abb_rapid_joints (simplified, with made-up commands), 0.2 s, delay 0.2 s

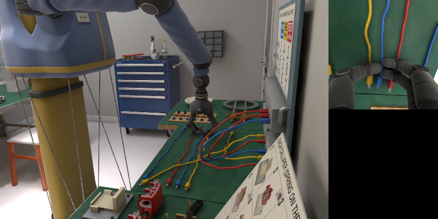R joints 88 6 -125 93 -53 -3 -11, 670 101 3, 0 4 -100, -99 -13 0, 0, tips 0 -15 158, 15 8 160, -15 6 160. Torso joints 841. Base. Camera 1048 -1067 499, -42 86 -29, 90 43 -5
MoveAbsJ [88.2,5.7,-124.7,93.2,-53.0,-3.5,-10.5], v10, fine, tool0;
g_MoveTo 0.2;
Set_thumb [0.0,-15.4,158.2];
Set_index [15.2,8.3,160.1];
Set_middle [-15.2,6.3,159.9];
Set_torso [841.2];
Set_base [0.0,0.0,0.0];

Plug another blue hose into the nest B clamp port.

MoveAbsJ [89.6,5.8,-123.9,94.4,-54.6,-2.9,-9.5], v80, fine, tool0;
g_MoveTo 0.6;
Set_thumb [0.0,-11.7,156.2];
Set_index [15.2,3.5,158.2];
Set_middle [-15.2,2.1,158.1];
Set_base [0.1,0.0,0.0];
